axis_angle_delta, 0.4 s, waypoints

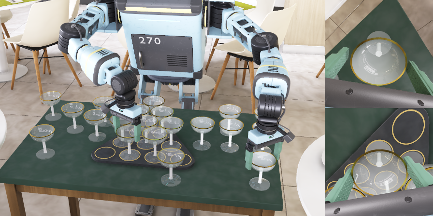R 569 -50 110, -1 0 -100, -50 -87 0, 89. L 649 430 100, -1 0 -100, 61 -79 0, 106. Base. Camera 1907 310 960, -87 -15 -48, -17 99 -1

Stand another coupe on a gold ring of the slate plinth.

right position: 0.0 0.0 -0.1; gripper: 9.9
left position: 0.0 0.0 -0.2; rotation: 0.67 0.66 0.34 0.1; gripper: 8.5
base: -0.1 0.0 0.0
